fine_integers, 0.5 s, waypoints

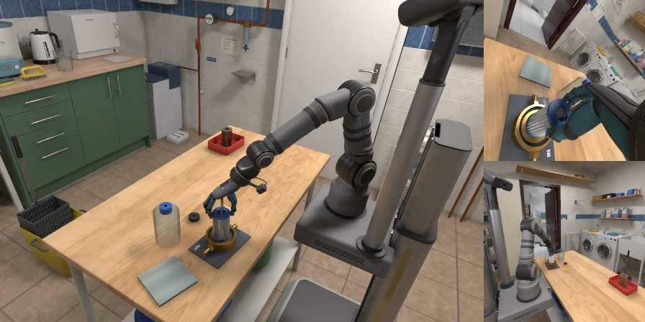R 356 358 947, -1 1 -100, 74 67 0, 50, tips 13 8 105, 18 71 105, 3 70 106. Base. Camera -34 975 1558, 41 -76 -50, -86 -50 6
35575,35821,94725,-12737,-28611,-96,4984,1318,781,10482,1791,7068,10548,325,6983,10563,0,0,0

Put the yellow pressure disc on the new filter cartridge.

35718,35494,102533,-12628,-28696,-82,6682,1313,-74,10482,1795,7874,10549,322,7884,10562,6,-7,0
